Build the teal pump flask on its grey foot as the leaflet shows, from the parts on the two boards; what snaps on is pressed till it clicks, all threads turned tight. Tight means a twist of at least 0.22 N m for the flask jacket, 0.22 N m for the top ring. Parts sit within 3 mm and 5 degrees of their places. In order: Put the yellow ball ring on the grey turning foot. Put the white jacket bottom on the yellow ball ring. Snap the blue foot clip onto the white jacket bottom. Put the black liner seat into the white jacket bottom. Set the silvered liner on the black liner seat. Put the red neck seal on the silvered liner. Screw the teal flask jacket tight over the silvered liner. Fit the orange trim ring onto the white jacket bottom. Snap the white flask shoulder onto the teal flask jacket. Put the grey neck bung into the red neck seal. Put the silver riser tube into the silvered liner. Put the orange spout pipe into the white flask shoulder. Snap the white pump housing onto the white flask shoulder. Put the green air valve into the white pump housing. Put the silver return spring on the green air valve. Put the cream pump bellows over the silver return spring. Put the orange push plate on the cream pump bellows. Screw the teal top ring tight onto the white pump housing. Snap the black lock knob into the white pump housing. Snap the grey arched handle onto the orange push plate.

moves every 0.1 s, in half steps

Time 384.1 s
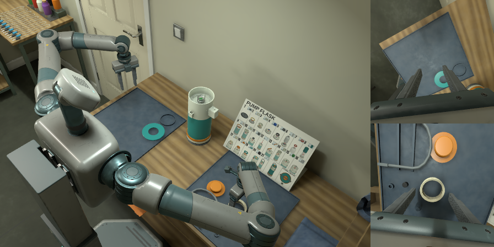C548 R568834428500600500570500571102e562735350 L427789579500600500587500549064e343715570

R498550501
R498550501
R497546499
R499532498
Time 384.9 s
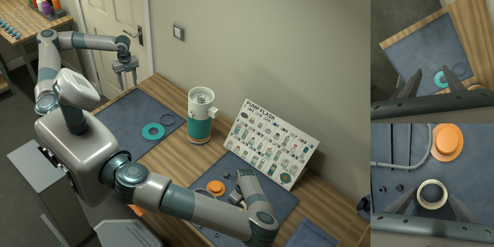C548 R568845429500600500570500572102e563738353 L427789579500600500587500548064e343714570

R497498499500500500497
hold
R499498498500500500497
hold
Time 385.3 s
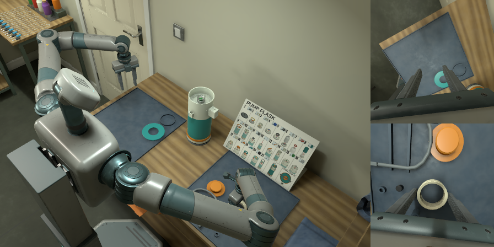C548 R568845429500600500570500572096e563738353 L427789579500600500587500549064e343714570

R500498500500500500497
hold
R498498501500500500497
hold
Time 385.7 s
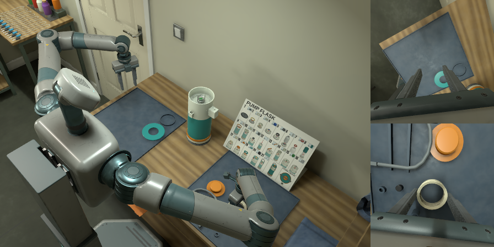C548 R568845429500600500570500572090e563738353 L427789579500600500587500549064e343714570

R497498499499500498497
hold
R497498499500500500497
hold
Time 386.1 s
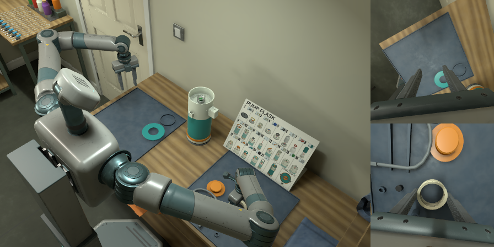C548 R568845429500600500570500572087e563738354 L427789579500600500587500549064e343714570

hold
R499498498
hold
hold
R498474501
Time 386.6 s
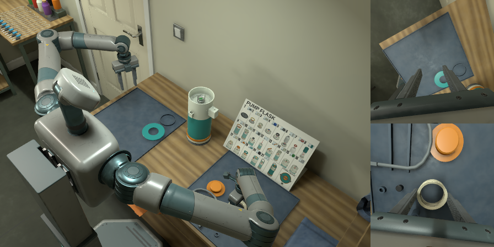C548 R568845429500600500570501572087e563738353 L427789579500600500587500549064e343714570

R499444503
R495406510
R488378523
R481360539e507454510
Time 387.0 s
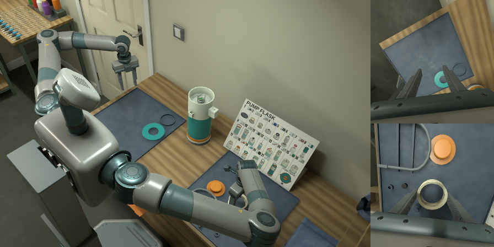C548 R567830431500600500570500571087e562734351 L427789579500600500587500549064e343714570

R475354556e513452529
R470356572e519452555
R465362584e522454571
R460368594e523454587
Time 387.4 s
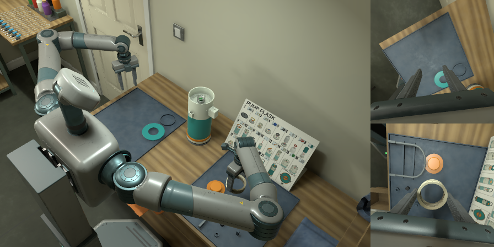C548 R562807443500600500570500571087e565727357 L427789579500600500587500549064e343714570

R456376602e521448602
R454384608500500500500e519450614
R454390615e513446624
R451394620
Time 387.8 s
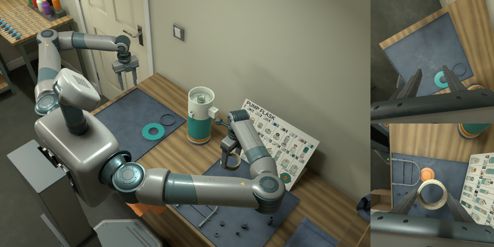C548 R556791458500600500570500571087e568718374 L427789579500600500587500549064e343715570

R451400624
R447406627
R446410630
R445416632
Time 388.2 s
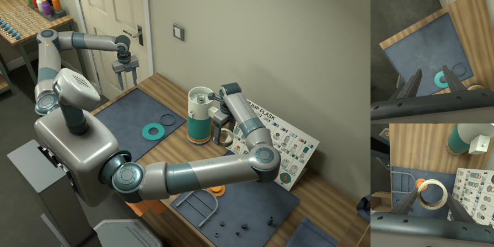C548 R547774482500600499570500571087e567710396 L427789579500600500587500548064e343715570

R445420634e465452645
R445426639502502499500e455450646
R443432639
R443438641
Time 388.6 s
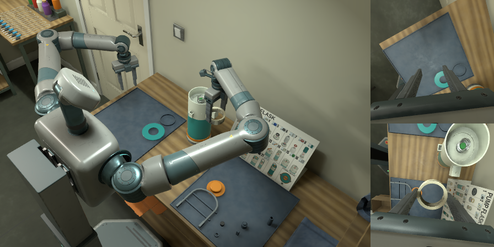C548 R538762505500600499571501571087e561702419 L427789579500600500587500548064e343715570

R442444644
R443454646
R443464646e407482644
R444484643e399492640
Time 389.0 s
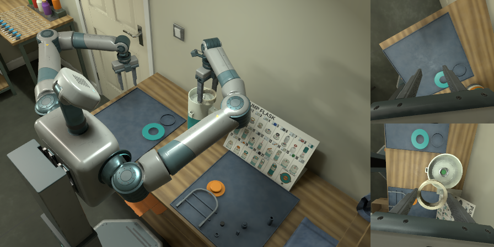C548 R529755529499600499571501571087e548698443 L427789579500600500587500549064e343715570

R447502634
R459528605
R472546572
R488542537
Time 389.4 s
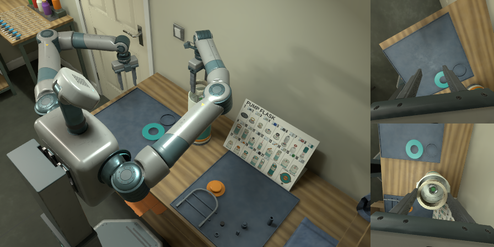C548 R522758545500600499571501571087e534700461 L427789579500600500587500549064e343715570

R496526514
hold
hold
hold
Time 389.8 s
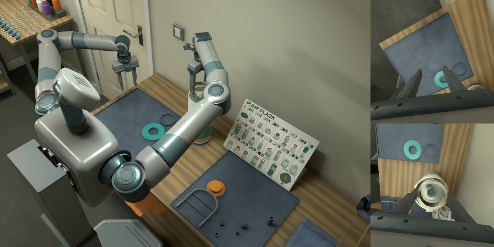C548 R522761547500600500571500571087e533702462 L427789579500600500587500548064e343715570

hold
hold
hold
R504500492
hold
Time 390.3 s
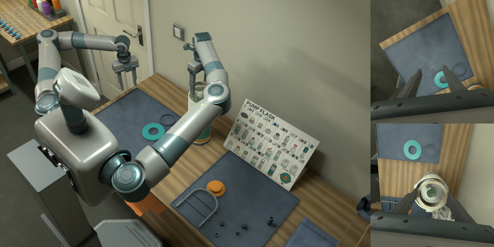C548 R522762547500600500571500571087e533702462 L427789579500600500587500549064e343715570

hold
hold
hold
R507512489
R514526483
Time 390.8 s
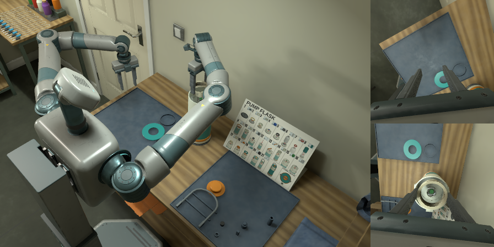C548 R523762547500600500571500571087e534702462 L427789579500600500587500548064e343715570

R515536481
R514534483
R507528487
R504524492
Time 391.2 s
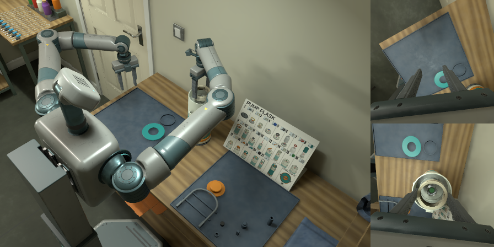C548 R525768544500600500571500571087e537706460 L427789579500600500587500548064e343715570

R501522496
R499522496e497508505
R499520496e497508505
R501520496
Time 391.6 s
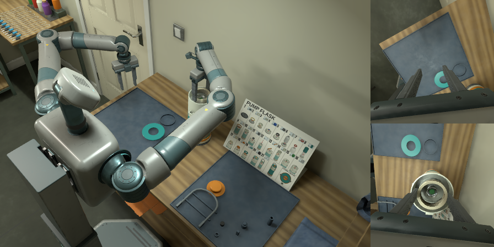C548 R525772544500600500571500571087e538707459 L427789579500600500587500549064e343714570

R501520496
R501522496
R499522496
R499520496
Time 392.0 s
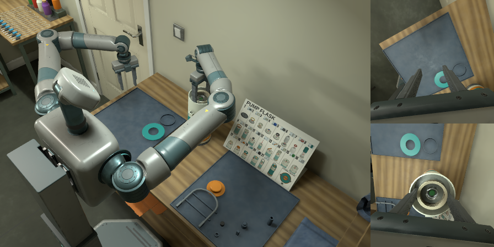C548 R525776544500600500571500571087e538709459 L427789579500600500587500549064e343714570

R499514496
hold
hold
hold
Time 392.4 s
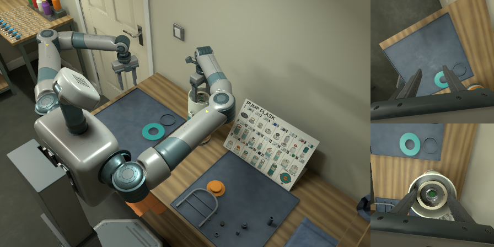C548 R525777544500600500571500571087e538710459 L427789579500600500587500548064e343714570

R501500497500498500507
hold
hold
hold
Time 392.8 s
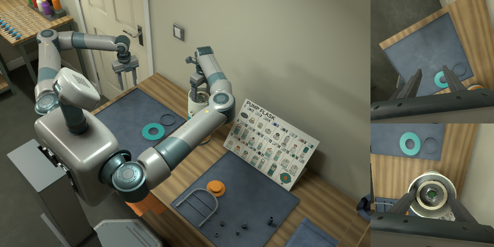C548 R525778544500600500570500571094e538710460 L427789579500600500587500549064e343714570

R499484496
R499462496
R500430494502502499500
R501398489502504499500
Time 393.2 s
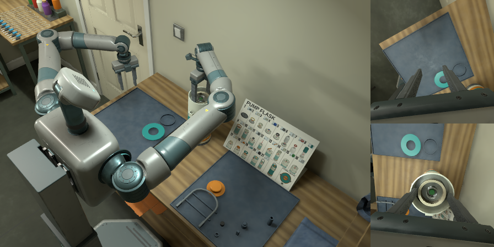C548 R525773544500600500570500571094e538708459 L427789579500600500587500548064e343714570

R506390471500512500500e497436484
R511402446500522500500e516440464
R518438415500536500500
R525484385500550500500
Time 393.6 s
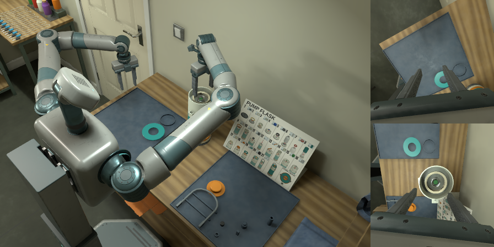C548 R527757536501600501579499561094e541698453 L427789579500600500587500549064e343714570

R530526367500558500500
R531558358499562503500e580520381
R529580359499562503497
R528594361499562503500
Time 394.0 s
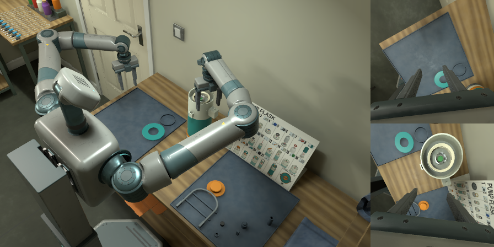C548 R532764517501600501594499535091e554700434 L427789579500600500587500548064e343714570

R527604366499560503497
R527608370499558503500
R526610375499556503497
R525614377498554501500e536556394
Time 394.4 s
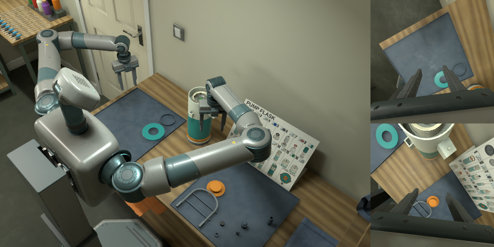C548 R536781496500600501600500502085e563708415 L427789579500600500587500549064e342714570

R526616381500552500497e528556401
R525618383500552500500
R523622386500550500497
R523624390500550500500
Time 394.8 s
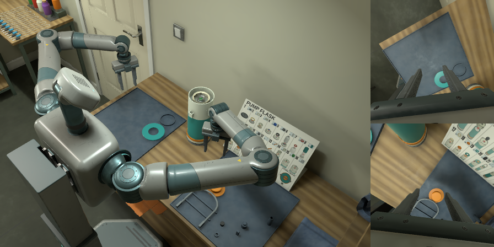C548 R541803475501600500595499470079e568718398 L427789579500600500587500549064e343714570

R522626395501546502497
R519628400500544500500e502564420
R518620415500538500500
R511606436500528500500
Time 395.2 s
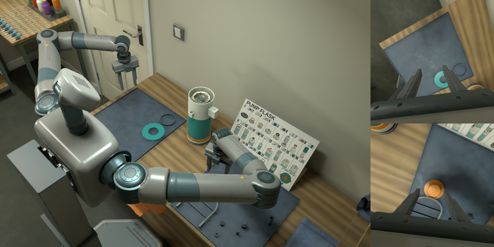C548 R544824460500600500585500448076e569729384 L427789579500600500587500549064e343715570

R508578458500518500500
R504546478
hold
hold
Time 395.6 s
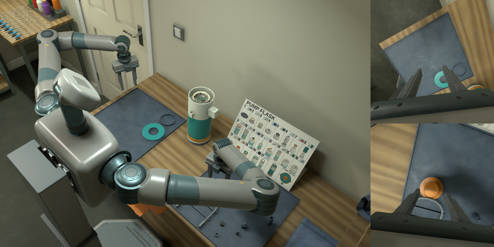C548 R545832457500600500582500443076e568734380 L427789579500600500587500549064e343715570

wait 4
R498498501
hold
hold
hold
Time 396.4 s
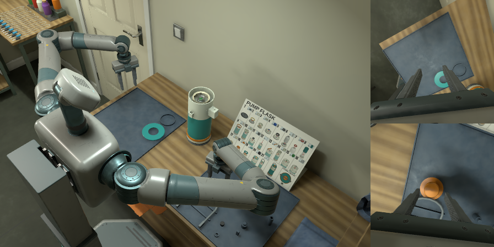C548 R545832457500600500582500443076e568734381 L427789579500600500587500549064e343715570

R496514499
R495530497
R495546497498502501500
R497550497
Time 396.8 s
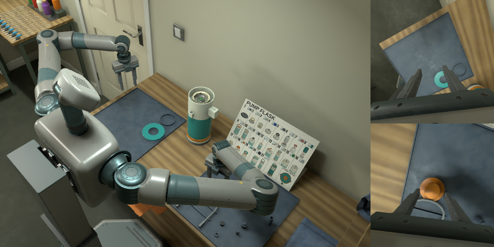C548 R544836457500600500582500443076e568736382 L427789579500600500587500549064e343715570

R497550499
R497546497
R497532499
hold
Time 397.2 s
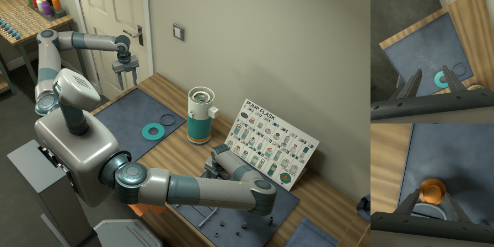C548 R544843457500600499582500443076e568740383 L427789579500600500587500548064e343715570

hold
hold
R499498498502500499475
hold
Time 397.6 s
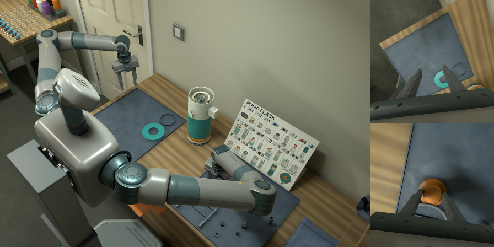C548 R544844457500600500582500443057e567741383 L427789579500600500587500549064e343715570

R499498498
hold
hold
R499498498500500500492
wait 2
R503498503
R507498508e500496515
R511498515e502492518
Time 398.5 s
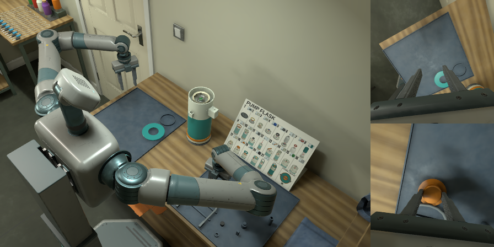C548 R545844457500600500582500442057e567741384 L427789579500600500587500549064e343715570

R512498517
R510498514
R507494508
R503474503
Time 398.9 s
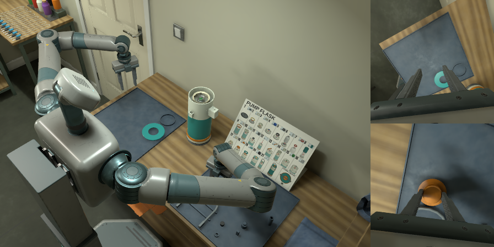C548 R547844460500600500582500442057e568740386 L427789579500600500587500548064e343715570

R503448501
R501408502
R498376507
R498354513500504500500e505430494
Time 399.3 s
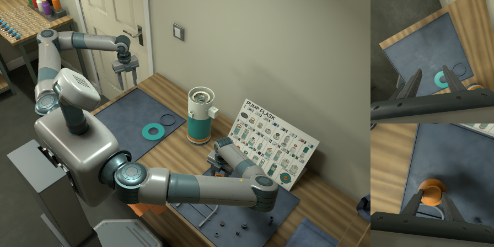C548 R547832461500600500582500442057e568734384 L427789579500600500587500548064e343715570

R495344525499506503500e505422509
R492342536499510503500e500420527
R490342549498512501500
R487348560500516500500
